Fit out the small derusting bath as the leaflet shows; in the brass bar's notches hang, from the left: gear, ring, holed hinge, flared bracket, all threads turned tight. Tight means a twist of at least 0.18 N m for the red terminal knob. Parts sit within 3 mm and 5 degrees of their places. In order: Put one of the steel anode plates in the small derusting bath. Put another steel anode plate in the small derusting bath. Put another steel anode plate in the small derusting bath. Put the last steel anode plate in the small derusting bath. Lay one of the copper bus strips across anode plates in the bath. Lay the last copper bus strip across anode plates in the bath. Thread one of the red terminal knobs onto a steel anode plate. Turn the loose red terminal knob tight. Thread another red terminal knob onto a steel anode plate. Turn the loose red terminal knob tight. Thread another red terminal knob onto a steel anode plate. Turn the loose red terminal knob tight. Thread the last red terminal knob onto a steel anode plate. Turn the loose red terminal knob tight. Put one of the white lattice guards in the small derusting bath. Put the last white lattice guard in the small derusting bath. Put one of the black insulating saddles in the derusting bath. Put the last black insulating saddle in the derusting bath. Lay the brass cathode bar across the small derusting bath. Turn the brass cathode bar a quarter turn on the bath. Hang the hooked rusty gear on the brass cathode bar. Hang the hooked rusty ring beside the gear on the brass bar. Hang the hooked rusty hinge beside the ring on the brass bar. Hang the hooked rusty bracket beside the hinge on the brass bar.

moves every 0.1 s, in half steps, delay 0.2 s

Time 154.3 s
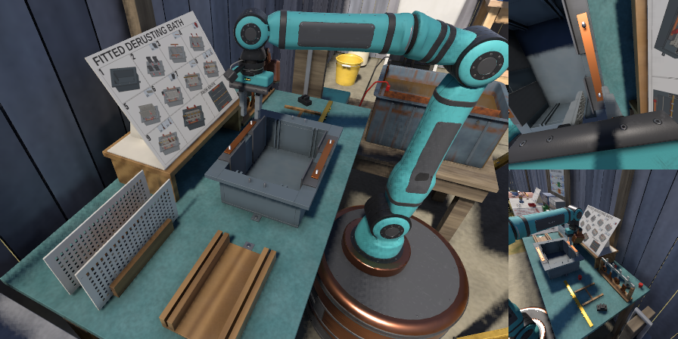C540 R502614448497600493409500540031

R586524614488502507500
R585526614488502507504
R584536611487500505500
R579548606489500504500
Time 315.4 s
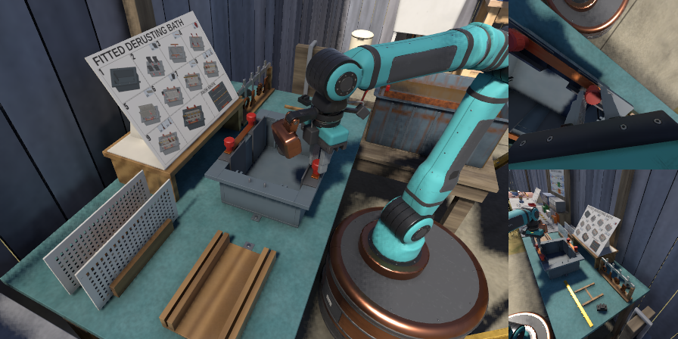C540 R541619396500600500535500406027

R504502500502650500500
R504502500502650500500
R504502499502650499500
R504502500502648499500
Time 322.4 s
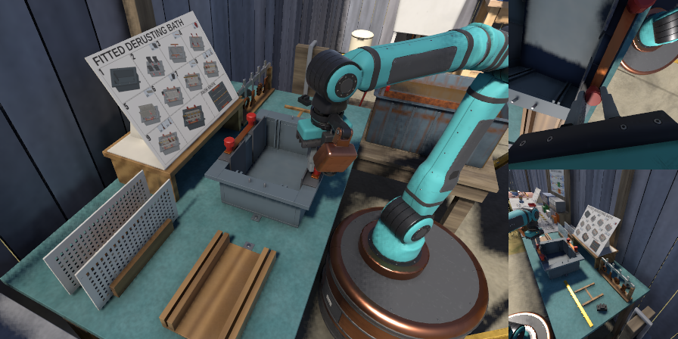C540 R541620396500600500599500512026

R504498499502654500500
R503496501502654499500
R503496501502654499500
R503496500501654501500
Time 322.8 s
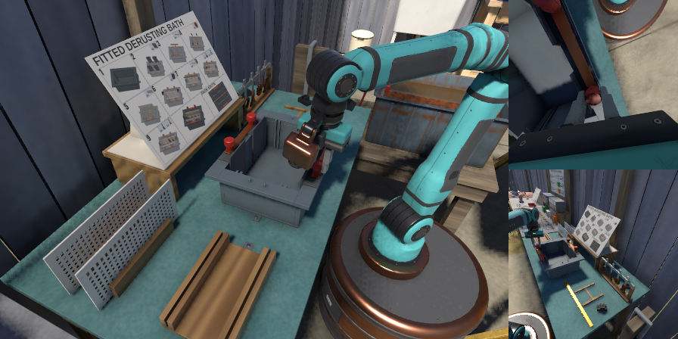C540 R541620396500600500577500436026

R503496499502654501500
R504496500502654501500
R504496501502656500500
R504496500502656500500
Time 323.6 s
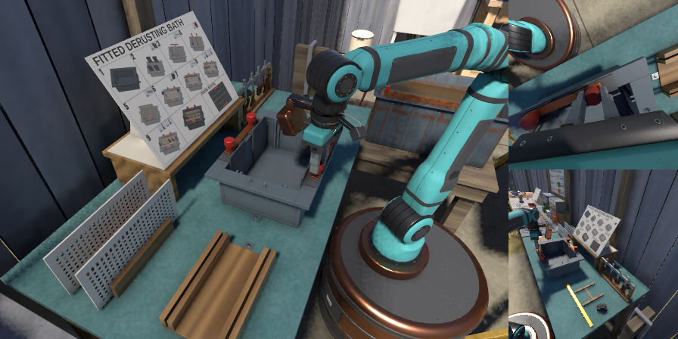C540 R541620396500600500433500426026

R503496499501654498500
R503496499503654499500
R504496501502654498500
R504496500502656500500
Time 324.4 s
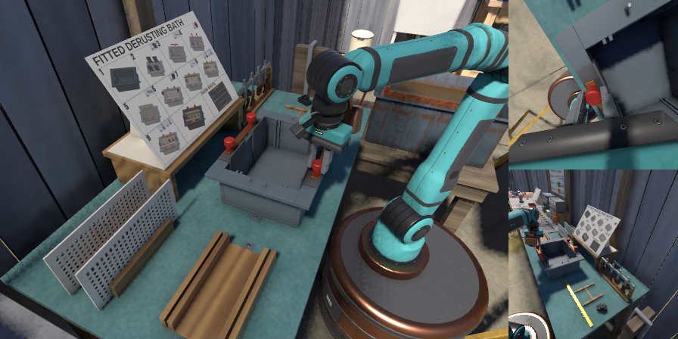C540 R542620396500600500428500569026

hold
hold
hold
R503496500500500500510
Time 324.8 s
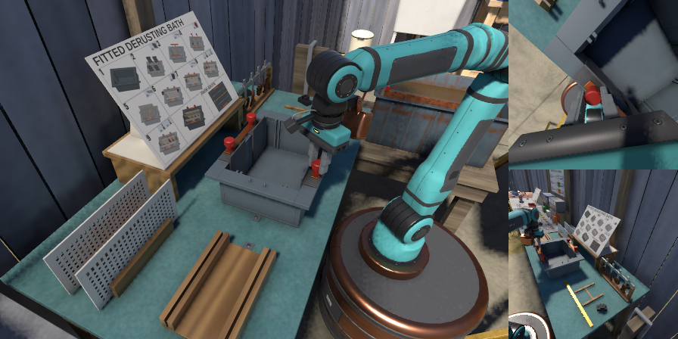C540 R542620396500600500442500582026

hold
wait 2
R503498500500492500500
R503498500500456500500
R503498500500414500500
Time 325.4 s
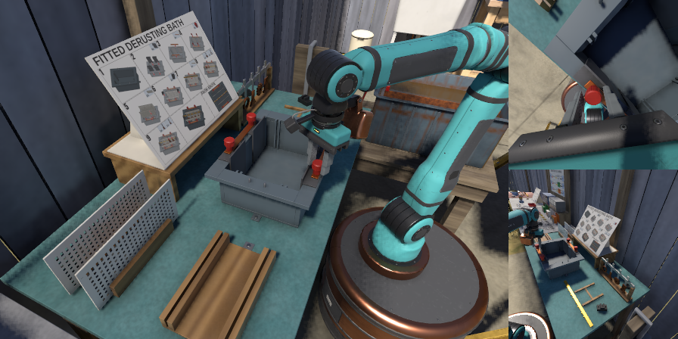C540 R542620396500600500443500582036

R503498500500378500500
R503498500500360500500
R503498500500354500500
R503498501500352500500
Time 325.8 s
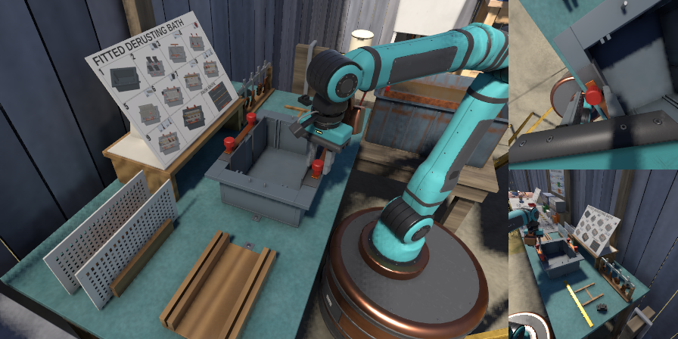C540 R542620396500600500419500559036

R502498499500350500500
R502498500500350500500
R502498500500350500500
R502498501500350500500
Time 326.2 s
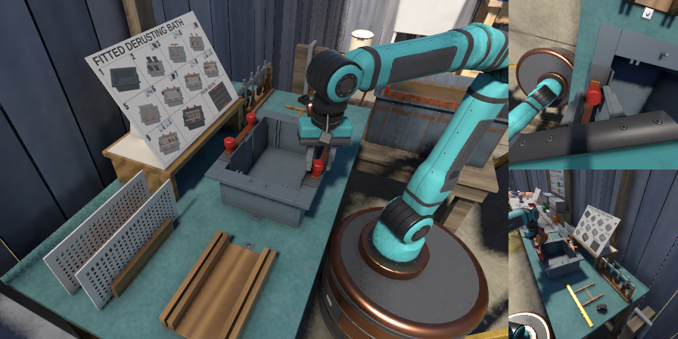C540 R542620396500600500401500486036

R502498501500350500500
R503498500500350500500
R503498500499350498500
R503498501499350498500
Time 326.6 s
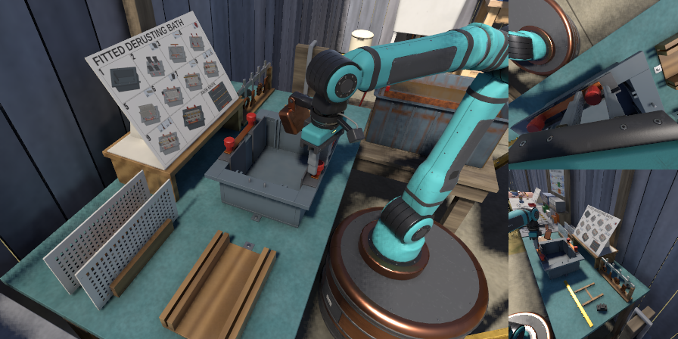C540 R542620396500600501440501420036

R502498501498350501500
R502498500498350500500
R504498501498350500500
R503498499498350499500
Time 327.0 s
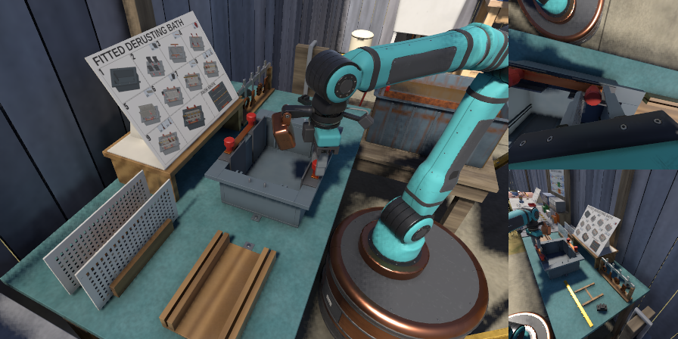C540 R541620396501600501514501401036

R503498499498352499500
R503498500500352500500
R503498500500350500500
R503498501500350500500
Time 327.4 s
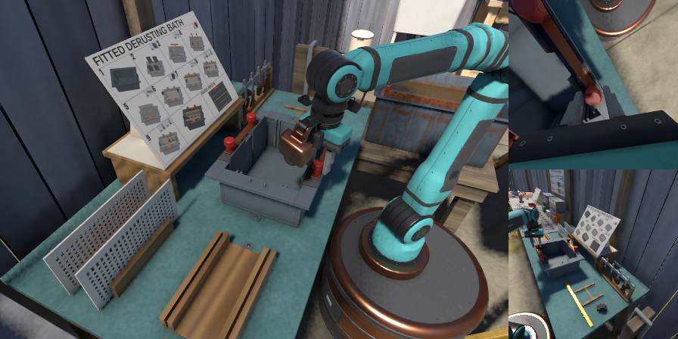C540 R542620396501600500580500439036

R502498499499350498500
R502498500498350498500
R502498500498350498500
R502498501498354499500
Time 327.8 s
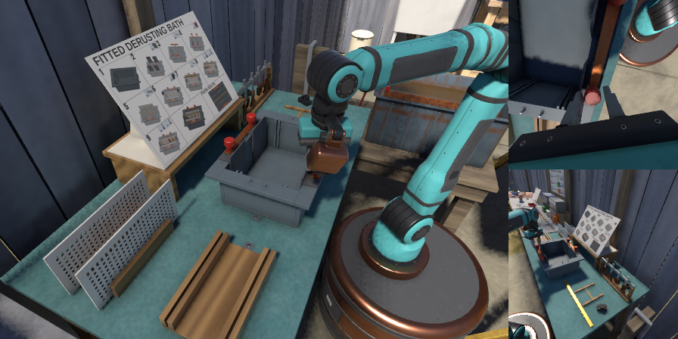C540 R542620396500600501599500513036

R502498501500376500500
R503498500500406500500
R502498499500442500500
R502498499500470500500
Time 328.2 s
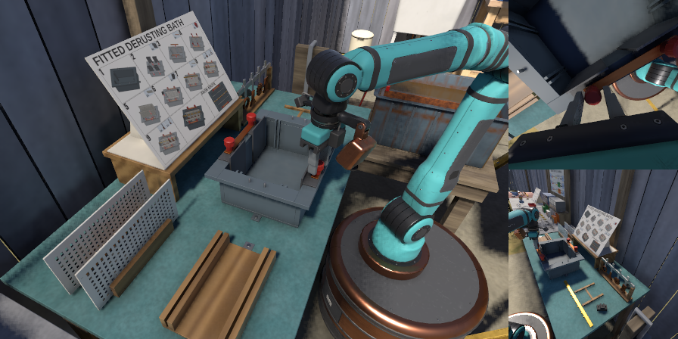C540 R542620396500600500563500578036

hold
hold
hold
R503498501500500500464
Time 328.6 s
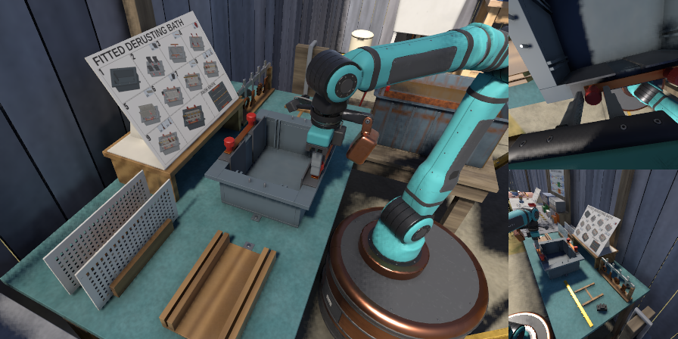C540 R542620396500600500541500591036

hold
hold
hold
R502498499500508500500
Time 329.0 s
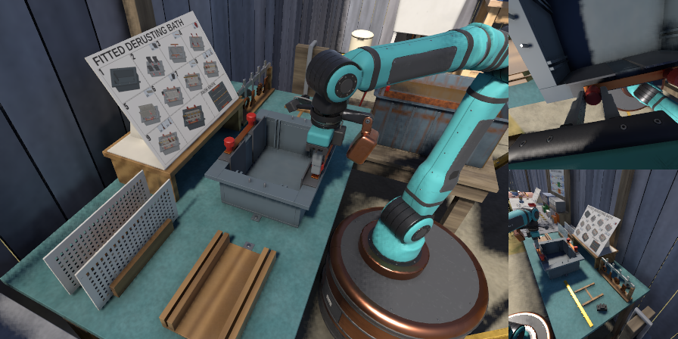C540 R542620396500600500541500591027

R502498499500544500500
R502498499500588500500
R503498501501626502500
R503498501501644502500
R503498500501652501500
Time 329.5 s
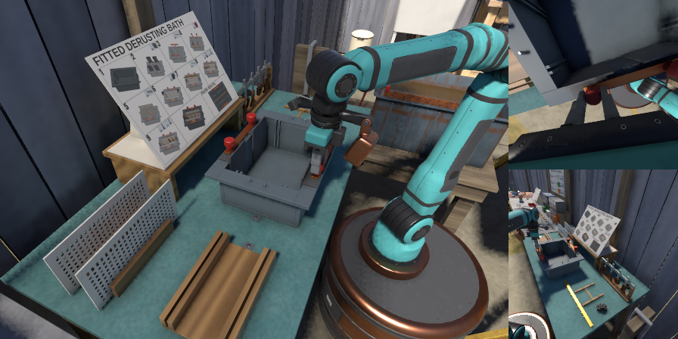C540 R542620396500600500555500583027

R503498500502654501500
R503498499502654501500
R504498501502654500500
R504498500502654500500
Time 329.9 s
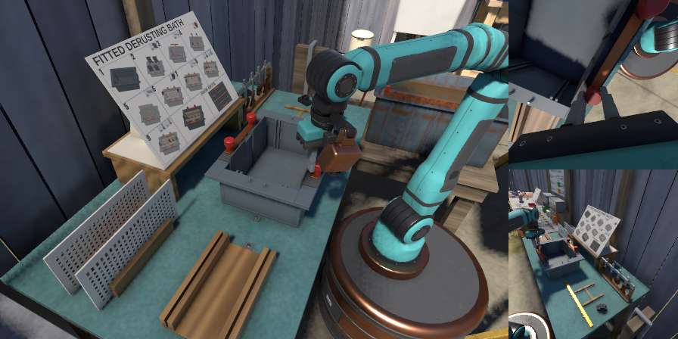C540 R541620396500600500598500522027

R504498499502654500500
R503496501502654499500
R503496501501654502500
R503496500501654501500
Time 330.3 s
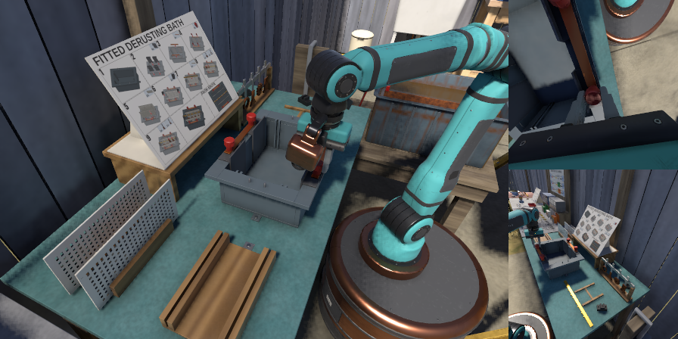C540 R541620396500600500583500445027

R503496499502654501500
R504496500502654501500
R504496501502654500500
R504496500502654500500
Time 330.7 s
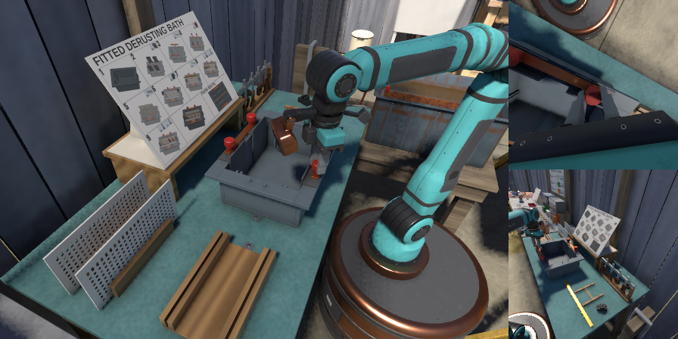C540 R541620396500600500518500402027

R504496499502656500500
R504496500502656499500
R504496499502654499500
R503496500503654500500
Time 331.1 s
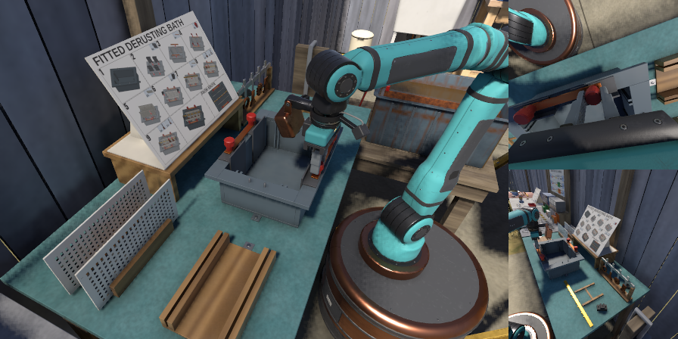C540 R541620396500600500441500419027

R503496499503654499500
R503496499503654499500
R504496499500654498500
R504496500500654500500
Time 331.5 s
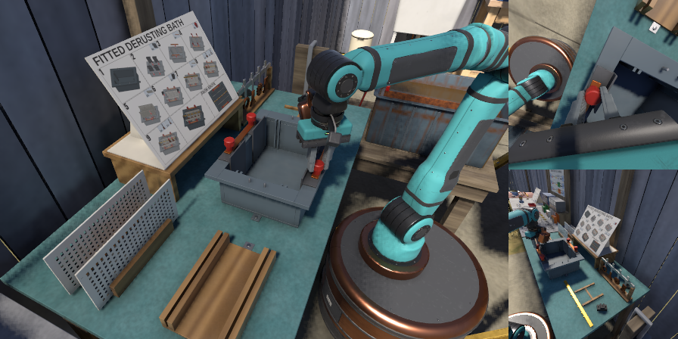C540 R541620396500600500401500487027

R504496499500648500500
R504496498500610500500
R503496500500566500500
R503496500
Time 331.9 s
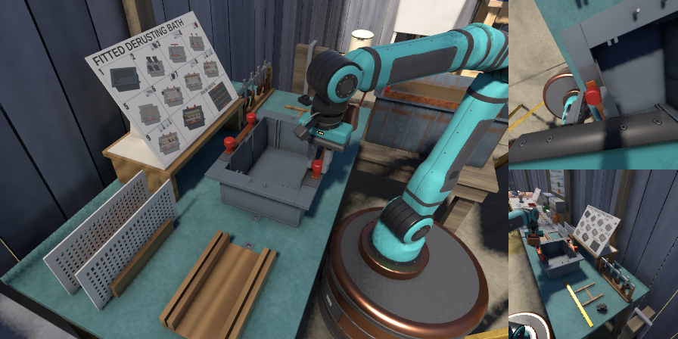C540 R542620396500600500421500562027

hold
hold
hold
R503496500500500500510
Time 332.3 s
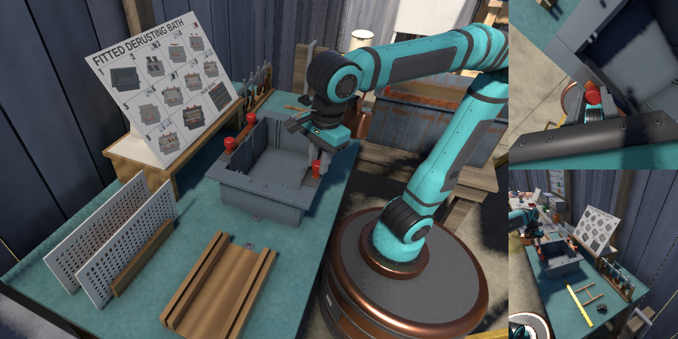C540 R542620396500600500442500581027

hold
hold
hold
R503498500500494500500
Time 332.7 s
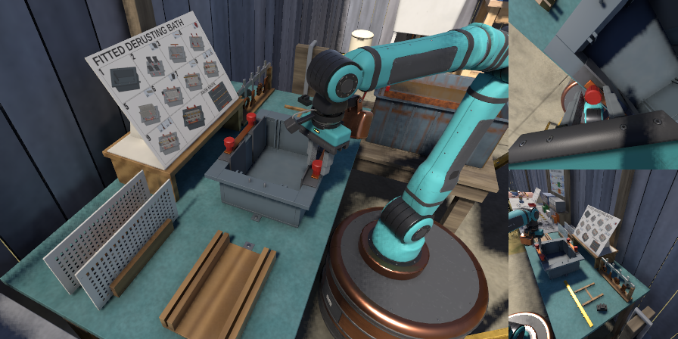C540 R542620396500600500442500582037

R503498500500456500500
R503498500500414500500
R503498500500378500500
R503498500500360500500
R503498500500354500500
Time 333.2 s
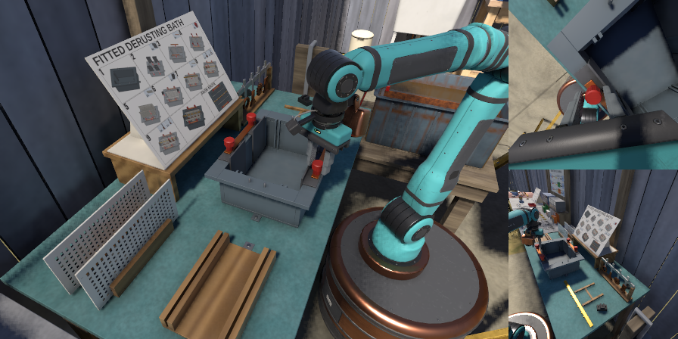C540 R542620396500600500430500571037

R503498501500352500500
R502498500500350500500
R502498500500350500500
R502498500500350500500
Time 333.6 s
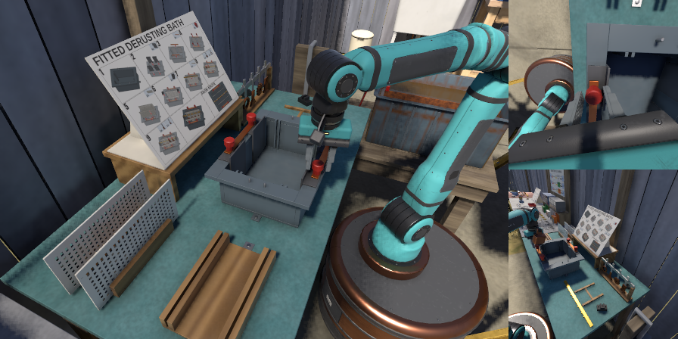C540 R542620396500600500400500506037

R502498501500350500500
R502498501500350500500
R503498500499350499500
R503498500499350498500
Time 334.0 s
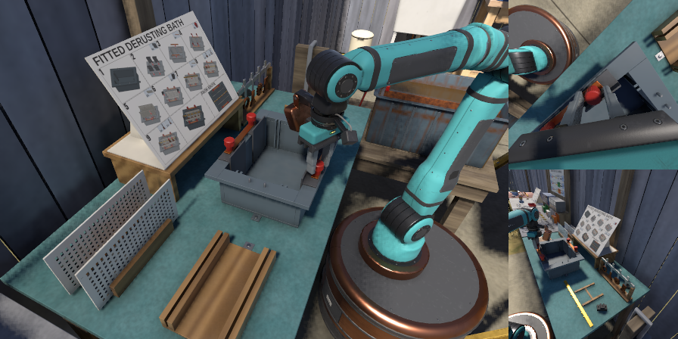C540 R542620396500600500425501434037

R502498499499352498500
R502498499498352501500
R502498500498350500500
R504498501498350500500
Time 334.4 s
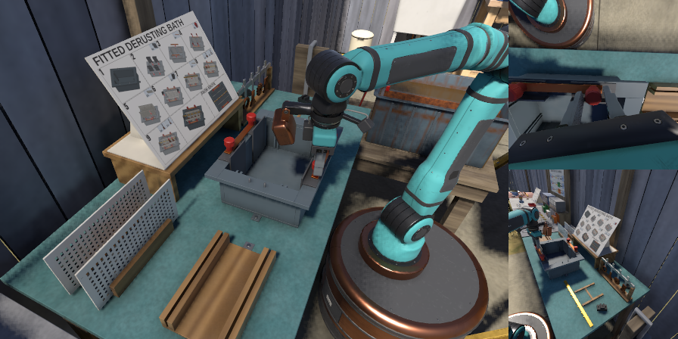C540 R542620396501600501494501400037

R504498501498350499500
R503498499500350500500
R503498500500350500500
R503498500500350500500
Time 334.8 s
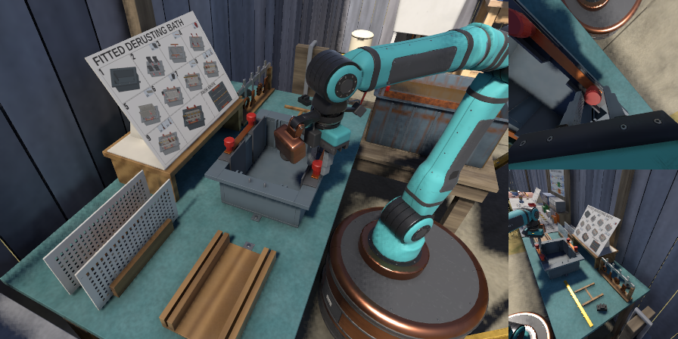C540 R542620396501600500566500425037

R503498501499350498500
R502498501498352499500
R502498500498352498500
R502498500498350500500
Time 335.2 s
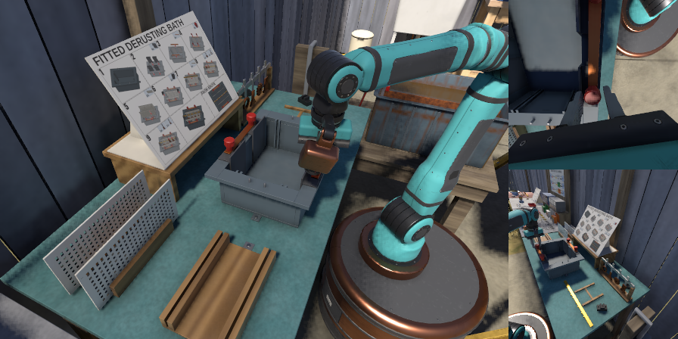C540 R542620396500600501600500494037

R502498501500354500500
R502498501500376500500
R501498498500406500500
R502498499500442500500
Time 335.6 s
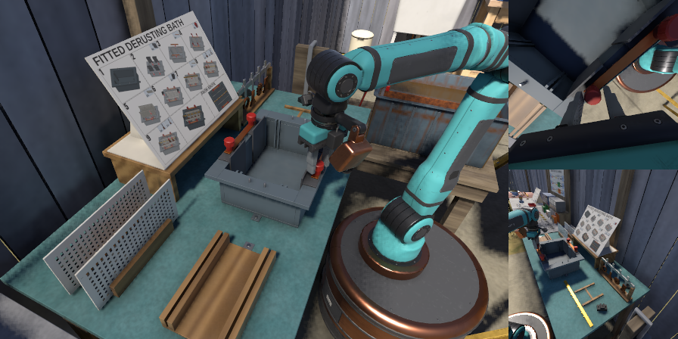C540 R542620396500600500576500565037

hold
R503498501500488500500
hold
hold
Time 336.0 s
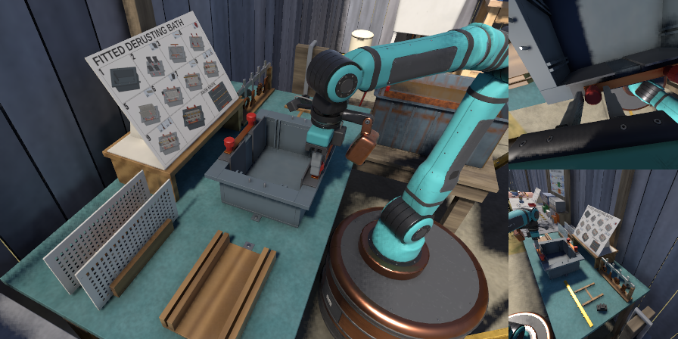C540 R542620396500600500543500590037

R502498499500500500463
hold
hold
hold
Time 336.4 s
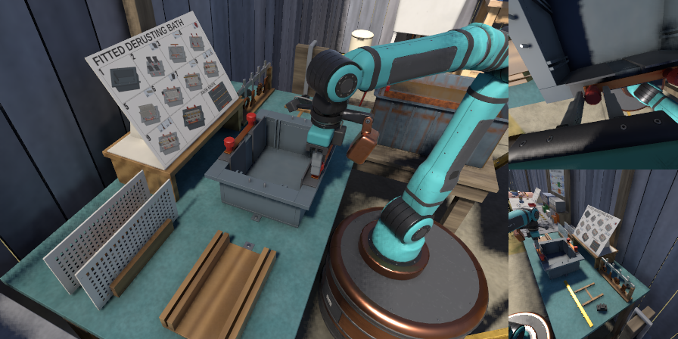C540 R542620396500600500541500591027

R502498499500508500500
R503498501500544500500
R503498501500588500500
R503498501500626500500
R503498501500644500500
